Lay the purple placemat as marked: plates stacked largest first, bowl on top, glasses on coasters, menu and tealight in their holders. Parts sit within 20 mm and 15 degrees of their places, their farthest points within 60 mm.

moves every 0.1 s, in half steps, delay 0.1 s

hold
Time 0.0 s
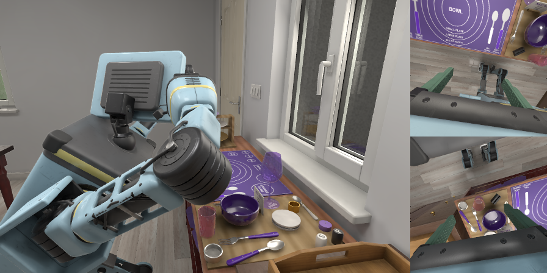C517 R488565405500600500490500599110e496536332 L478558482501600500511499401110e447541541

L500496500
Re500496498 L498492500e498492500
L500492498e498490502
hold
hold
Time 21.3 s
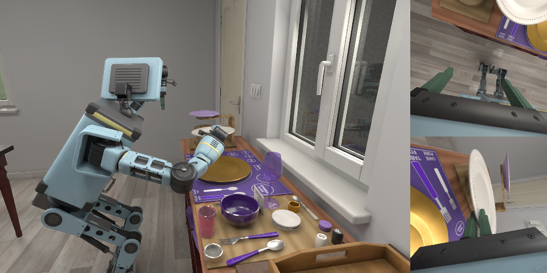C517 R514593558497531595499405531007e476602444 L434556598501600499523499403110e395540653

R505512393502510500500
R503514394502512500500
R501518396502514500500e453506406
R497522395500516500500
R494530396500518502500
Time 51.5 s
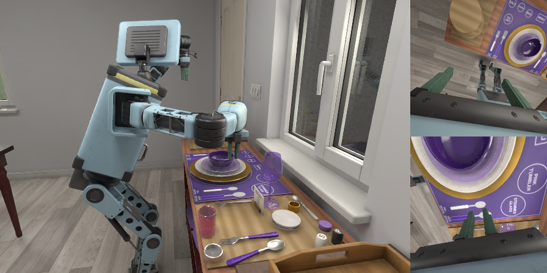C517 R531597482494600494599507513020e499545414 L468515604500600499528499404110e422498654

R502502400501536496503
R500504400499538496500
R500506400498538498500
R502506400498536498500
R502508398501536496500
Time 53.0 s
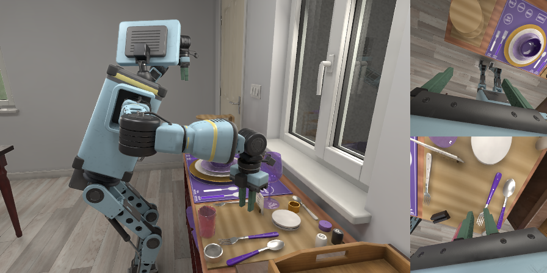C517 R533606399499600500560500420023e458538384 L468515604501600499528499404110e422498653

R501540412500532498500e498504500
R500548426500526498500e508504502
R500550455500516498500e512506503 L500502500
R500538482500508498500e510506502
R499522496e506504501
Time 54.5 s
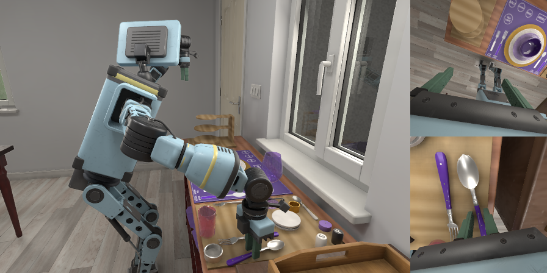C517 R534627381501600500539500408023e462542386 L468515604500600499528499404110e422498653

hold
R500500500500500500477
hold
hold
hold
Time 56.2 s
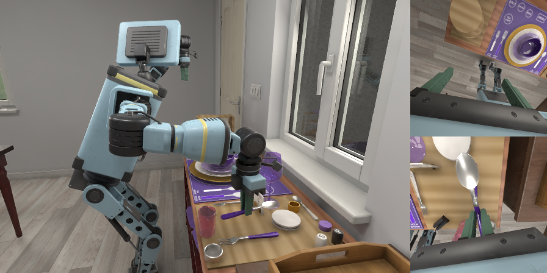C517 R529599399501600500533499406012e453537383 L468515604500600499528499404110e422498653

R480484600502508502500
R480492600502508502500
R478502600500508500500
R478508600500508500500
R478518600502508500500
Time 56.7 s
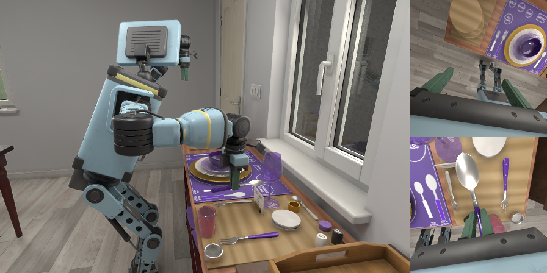C517 R523596426501600500526499403012e459538385 L468515604500600500528499404110e422498653

R481526596502510500500
R481534594502510500500
R480542592500508500500
R481552584500506500500e559518530
R483564574502506500500e553522530
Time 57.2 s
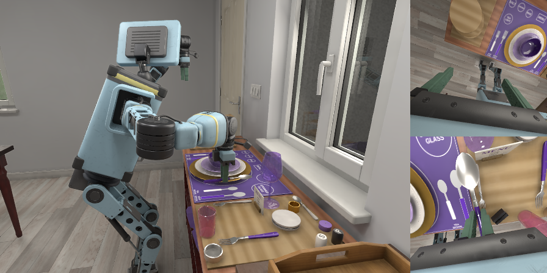C517 R517606452501600500518500402012e473543391 L468515604500600500528499404110e422498653

R491568551e539524525
R492574529500502500500
R497562512500502500500
R498548502
R500536498
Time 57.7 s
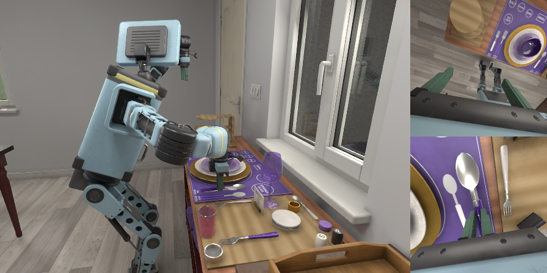C517 R515623462500600500515500401012e480549396 L468515604500600499528499404110e422498654

R500528500
R500516500
hold
hold
hold
R500500500
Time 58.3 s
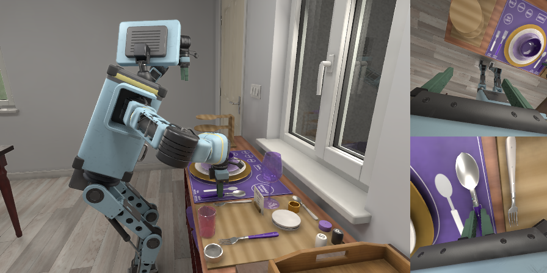C517 R515629462500600500515500401012e481551396 L468515604500600499528499404110e422498654

hold
R500502500
R500502500500500500512
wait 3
R500490500
R500472500
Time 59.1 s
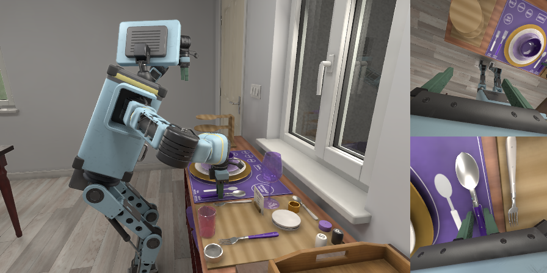C517 R515629462500600500515500401024e481551396 L468515604500600499528499404110e422498654

R503448497500498500500
R508424493500496500503
R522412482502488498512
R540416468504478499500
R556426453504470499511
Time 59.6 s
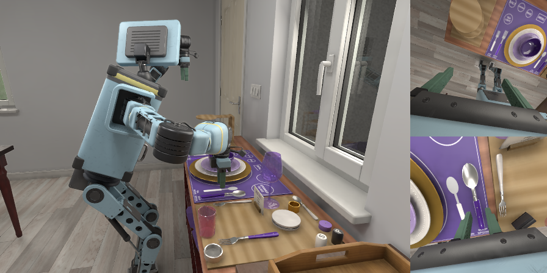C517 R519611459501600501522501402036e477545393 L468515604500600499528499404110e422498654

R563438446505466497500
R566450445505464495512
R567460445505462495500
R567470445503462495511
R566478445503464495500
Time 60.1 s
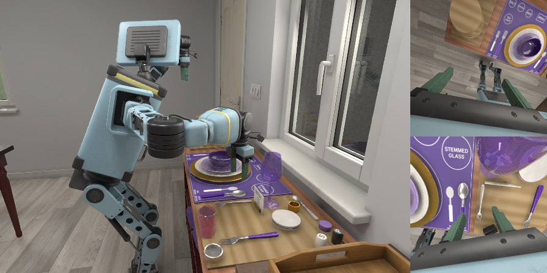C517 R536596445503600507552505415065e475542392 L468515604500600499528499404110e422498654

R566488445503464495512
R566498445503462495500e518496510
R566510445504462493511
R567516445504464493500
R566528445504464493511
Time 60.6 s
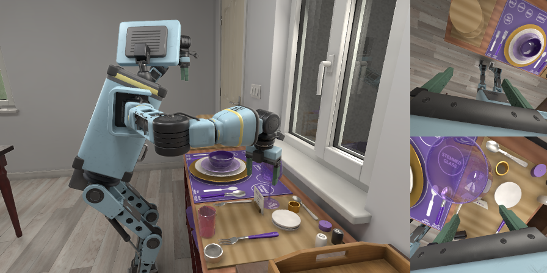C517 R554595430505599513578504438093e480542395 L468515604500600499528499404110e422498654

R566540445504464493500
R556556453502468492505
R542572466499476494500
R525570479499486496500
R512556490500494498500
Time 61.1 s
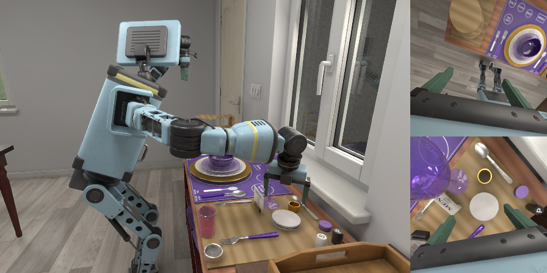C517 R569609418506598517592501462109e489548403 L468515604500600499528499404110e422498654

R503534497
R500516500
hold
hold
hold
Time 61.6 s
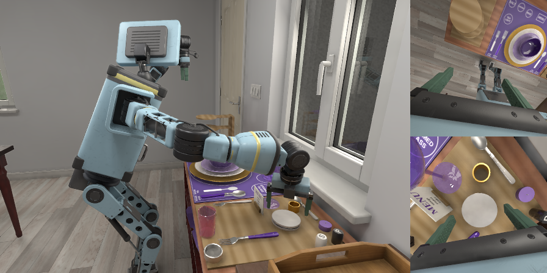C517 R570615417506598517593500463109e490549404 L468515604500600499528499404110e422498654

R500516500
R500534500
R500540502498498500500
R500534502
R500520500
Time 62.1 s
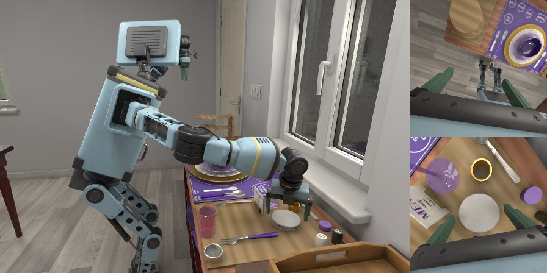C517 R570623418507598517593500464109e491552405 L468515604500600499528499404110e422498654

hold
hold
R500500500500500498472
hold
R500500500
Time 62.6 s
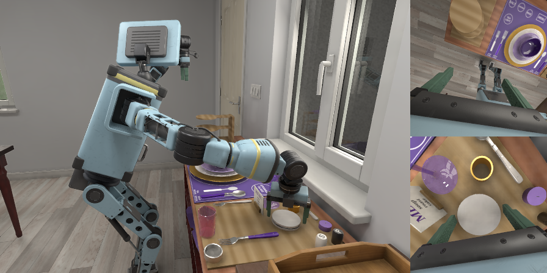C517 R570623417507598517593499464093e490552405 L468515604500600499528499404110e422498654

hold
hold
hold
R500482502
R500460502
R500432500
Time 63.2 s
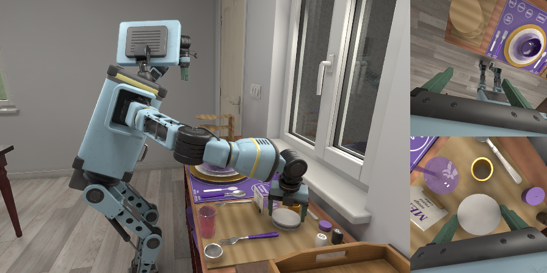C517 R570619418507598517593499464093e490551404 L468515604500600499528499404110e422498654

R500412500
R500400500
R499396504e499462494
R501396506500502502500
R502396511
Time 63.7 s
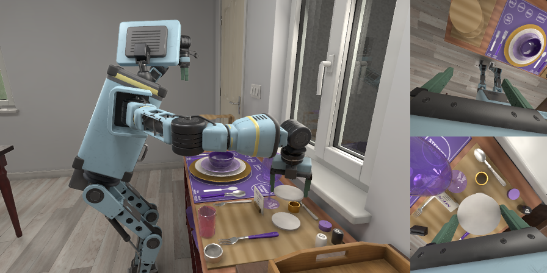C517 R570593418507598517593499463093e489542402 L468515604500600499528499404110e422498654

R502398521500504500500
R501404531500506500500
R504416546500508500500
R506428565500510500500
R506444581500514502500
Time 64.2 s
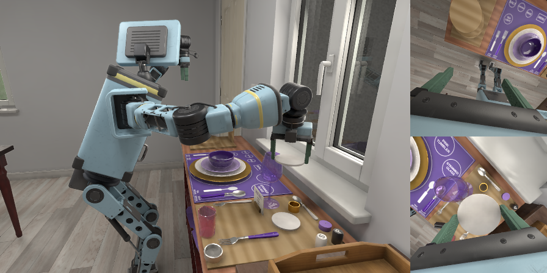C517 R570568429508598516590499457093e493535405 L468515604500600500528499404110e422498654

R508458592500516500500
R509476598502516500500
R508492602502518500500e529492535
R508512602500518500500e527496535
R507526598500518500500e525504534
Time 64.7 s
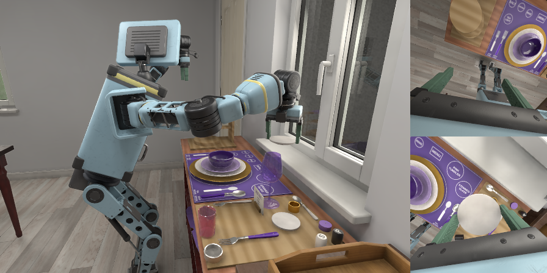C517 R572564455510598515582500443093e500533415 L468515604500600500528499404110e422498654

R506542592500516500500
R507552588502514500500
R506566581502514500500
R506568575500514498500
R505574569500512498500
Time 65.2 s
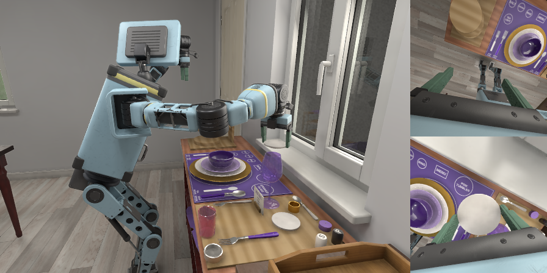C517 R574579479512598513573500432093e507539425 L468515604500600499528499404110e422498654

R506578567502512500500
R505582562502512500500
R505584559500510500500
R504586554500510500500
R505588550500510498500
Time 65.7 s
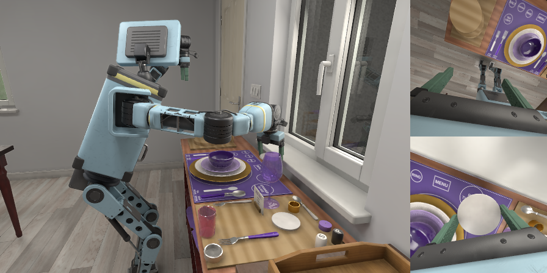C517 R575602496513598512565501424093e511549436 L468515604500600500528499404110e422498654

R503590542500506498500
R501586531500504500500e505532534
R500570516
R501554506
R500540502
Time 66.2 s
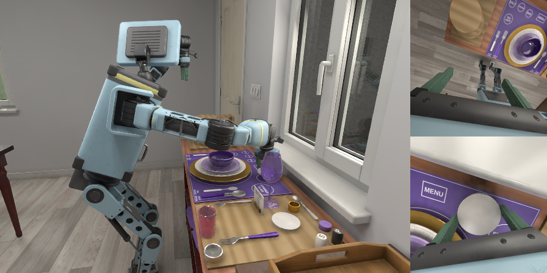C517 R576623503513598512563501422093e512557444 L468515604500600499528499404110e422498654

R500530500
R500516500
R500504500
hold
hold
hold
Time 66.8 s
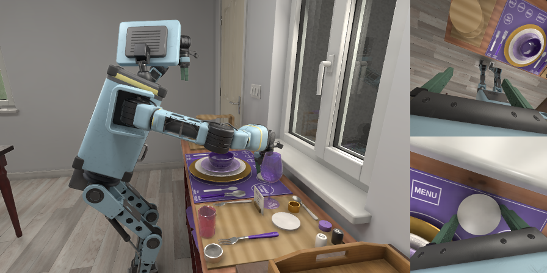C517 R576627503514598512563501422093e512559445 L468515604500600499528499404110e422498654

R500502500500502500515
hold
hold
hold
R500496500
R498480500
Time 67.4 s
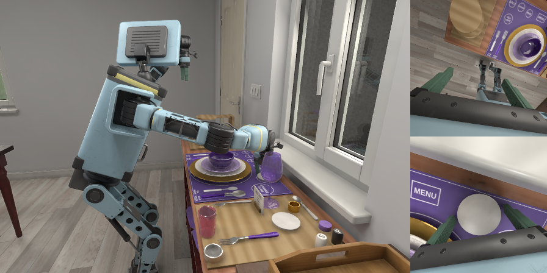C517 R576627503514598512562501421108e512559445 L468515604500600499528499404110e422498654

R498462500
R489450495
R474448490500500500497
R446454478500500502500
R421464468499500504500
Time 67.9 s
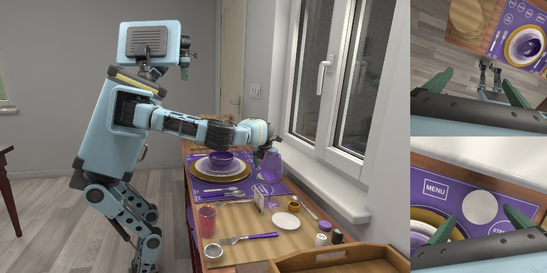C517 R572616501514598511562500422105e511554436 L468515604500600499528499404110e422498654

R406474461497500503500
R403480458497500503495
R402482452497500505500
R405484448499500506497e455478426
R408484443499500506500e450478429
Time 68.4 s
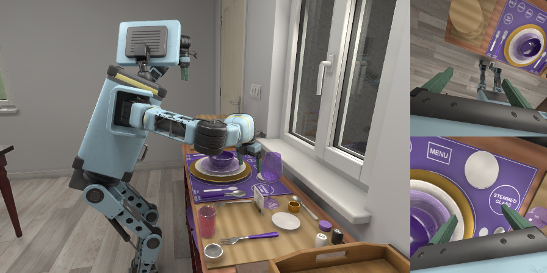C517 R547609489512599509562500422097e500550415 L468515604500600499528499404110e422498654

R412484437497500505497
R417484432497500505500
R420486427497500505497
R426486420497500505500
R433484415497500505500
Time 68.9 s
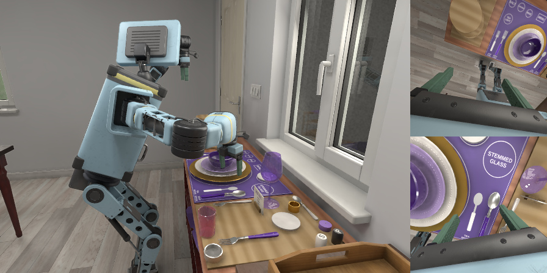C517 R524605471508599507562500421091e482545396 L468515604500600499528499404110e422498654

R440484411
R445488408497500503495
R451488405497500505500
R460488403497500505497
R467488398497500503500e397478475
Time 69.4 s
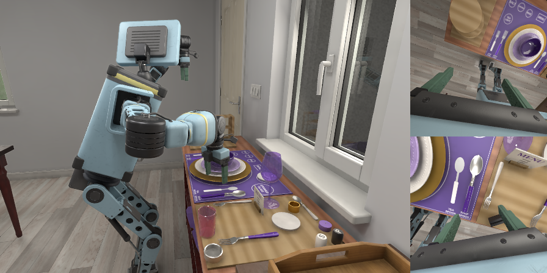C517 R509601446505600504562500421083e454537383 L468515604500600499528499404110e422498654

R472490395497500503497e405482485
R478490395497500503500e416484491
R485490394497500503500e427484496
R488494399497500503500e441488499
R487500409497500503497e458490503
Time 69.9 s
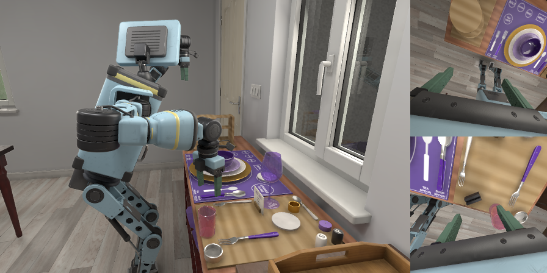C517 R503599417502600502562501421080e432533381 L468515604501600499528499404110e422498654

R492504433e473494502
R495508456498500502500
R498506479
hold
hold
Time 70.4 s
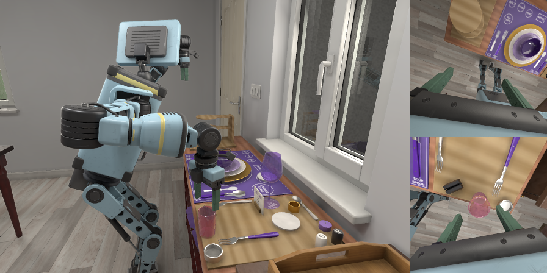C517 R501600404500600501562501422077e428532381 L468515604500600499528499404110e422498654

R502514500
R502528500
R500538500
R502542500
R502546500
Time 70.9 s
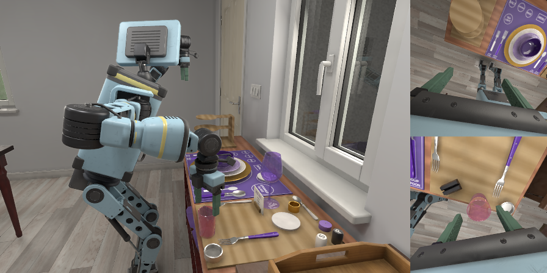C517 R501606404500600501562501421077e430532381 L468515604500600499528499404110e422498654

R500544500498500498500
R500538500e508508500
R500528500
R500514500
hold
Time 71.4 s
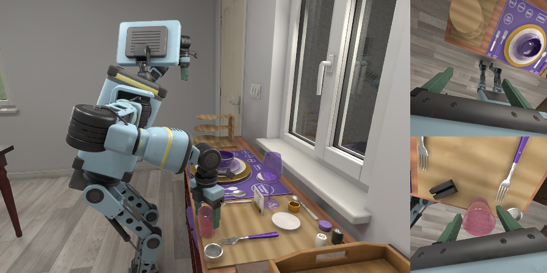C517 R502616404501600500562499421077e433533381 L468515604500600499528499404110e422498653

R500500500
R500500500500500500470
hold
hold
hold
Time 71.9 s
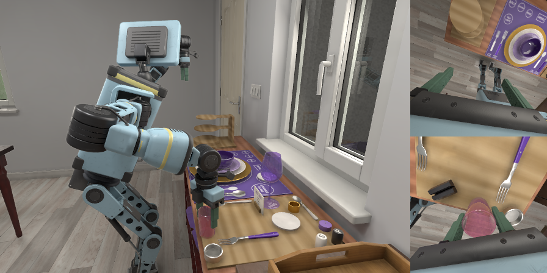C517 R502616404501600500562499421057e433533381 L468515604500600499528499404110e422498653

hold
hold
R500480500
R502458502500498500500
R513436515500496500500
R526424532500492500500
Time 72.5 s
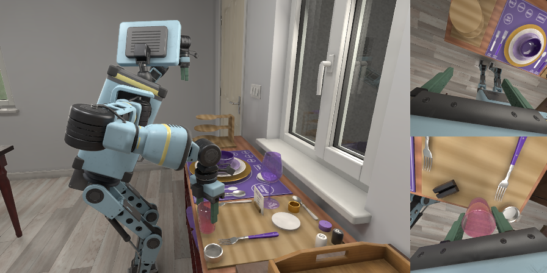C517 R503608405501600500563499422056e431532381 L468515604500600499528499404110e422498653

R541428554500486500500e543514499
R552442569500482502500e571520502
R559454577500480502500e585520505
R560460579500480500500
R564464582500480498500
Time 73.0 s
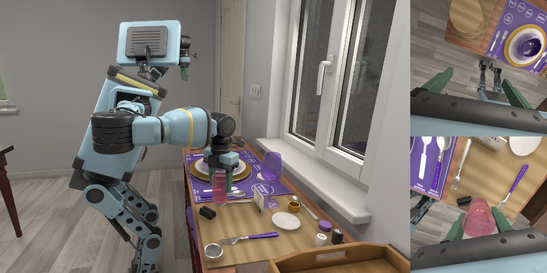C517 R516592423501600500575500434056e450536382 L468515604500600500528499404110e422498653

R563470584500478500500
R563474584500478500500
R563478584502478500500
R565484584502478500500
R565488584500478500500
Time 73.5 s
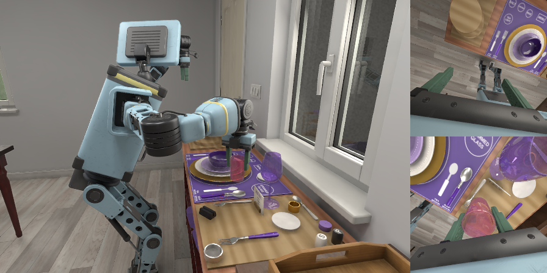C517 R533586446500600501587501451056e478541393 L468515604500600500528499404110e422498653

R565492586500478500500e588504565
R565498586500478498500e581500569
R565504586500478498500
R563510584500478500500
R565514584500478500500
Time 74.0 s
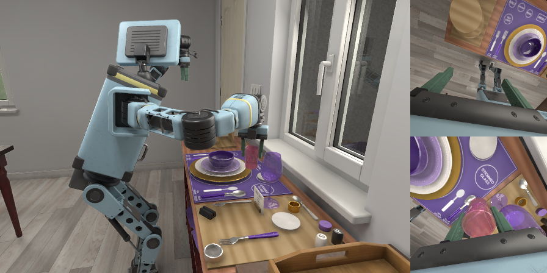C517 R551586470499600501595501470056e499542413 L468515604500600500528499404110e422498654

R565518584500480498500
R563522584500480498500
R562528581500478498500
R562538579500480498500
R558550572500482498500
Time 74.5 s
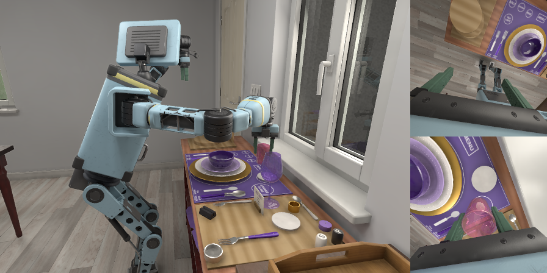C517 R568593493499600501599501489056e513545439 L468515604500600500528499404110e422498654

R543564555500486498500
R529572535500490498500
R515566516
R505552503500498500500
R500542498
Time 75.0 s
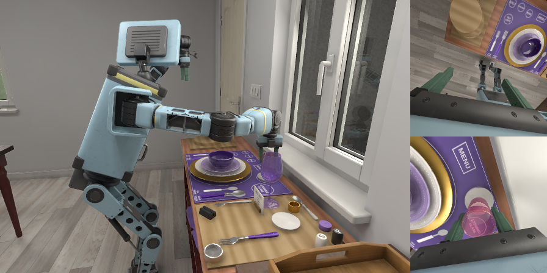C517 R575610502499600501600501497056e515552453 L468515604500600500528499404110e422498654

R500532500
R500518498
R500504498
hold
hold
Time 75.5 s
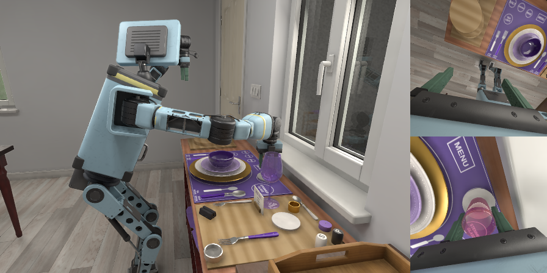C517 R575614502500600501600500498056e515554454 L468515604500600499528499404110e422498654

hold
hold
R500500500500500500515
hold
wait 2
R500490500
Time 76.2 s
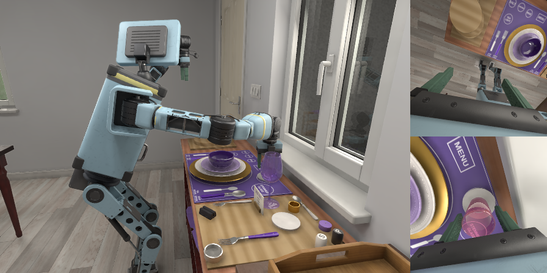C517 R575614502500600501600500498071e515554454 L468515604500600499528499404110e422498654

R500472500
R500452500
R500438500
R500438500
R502450498
